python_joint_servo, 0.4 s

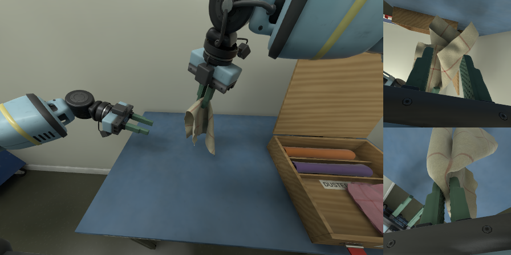R joints 147 15 -96 84 -67 80 104, 533 4 257, 15 20 -97, -57 -78 -25, 9. L joints 109 61 -84 94 149 -58 -77, 530 191 149, 1 -92 -39, 100 1 0, 36. Torso joints 380. Base. Head 5 42. Camera 208 7 449, 74 6 -67, 9 -100 0
right.servo_j([2.560, 0.268, -1.673, 1.457, -1.174, 1.405, 1.814])
right.gripper.move(0.009)
left.servo_j([1.910, 1.059, -1.464, 1.647, 2.607, -1.017, -1.347])
left.gripper.move(0.036)
torso.move(0.380)
base.move(0.000, 0.000, 0.000)
head.move(0.086, 0.732)

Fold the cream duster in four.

right.servo_j([2.611, 0.250, -1.728, 1.479, -1.186, 1.381, 2.080])
right.gripper.move(0.005)
left.servo_j([1.820, 1.039, -1.368, 1.636, 2.623, -1.011, -1.366])
head.move(0.084, 0.732)
